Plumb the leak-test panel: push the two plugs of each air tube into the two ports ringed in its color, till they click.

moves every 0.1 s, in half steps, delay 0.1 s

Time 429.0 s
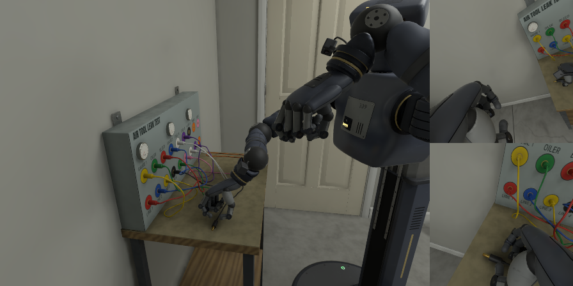C521 R494624415488592462405500530011t517528606i517566608m506543574r490540566l478539560e542587505 L538545367500600500599500515011t518472606i517434608m506457574r490460566l478461559e608541321

R499522499
R501514499
R501508499
hold
hold
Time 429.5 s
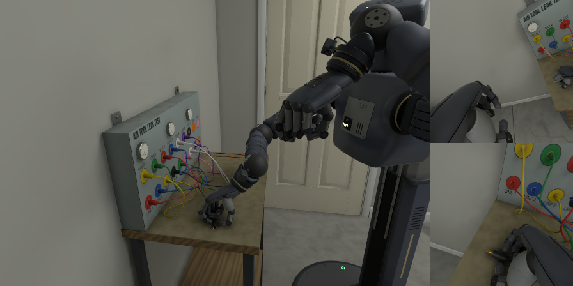C521 R494628414488592462405500530011t518529606i517566608m506543574r490540566l478539560e542588504 L538545367500600500599500515011t518472606i517434608m506457574r490460566l478461559e608541321

hold
Rt500504500i501495500
hold
Ri501495500
Rt500502500i500495500
Rt500502500i500495500
Ri500498500
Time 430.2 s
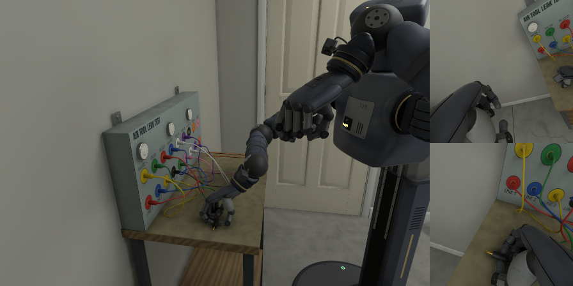C521 R494628414488592462405500530004t518533606i518559608m506543574r490540566l478539560e542588504 L538545367500600500599500515011t518472606i517434608m506457574r490460566l478461559e608541321

Rt500503498i501496497r500500499
Rt501513493i503487492m500500497r500500497l501501498
Rt503521486i505480485
Rt502518490i504483489m500500497r500500497l501501497
R500490500t502515493i503486493m500500497r500500497
